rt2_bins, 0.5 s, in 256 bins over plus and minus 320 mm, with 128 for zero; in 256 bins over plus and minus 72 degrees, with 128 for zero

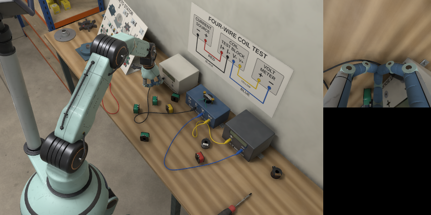R 534 272 39, 14 0 -99, 99 5 14, 0, tips 0 -6 137, 7 5 131, -5 6 131. Base. Camera -86 -629 1173, 38 51 -77, 80 -60 0

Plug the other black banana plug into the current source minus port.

0 131 128 131 129 129 125 229 128 119 131 135 132 131 120 132 132 128 128 128
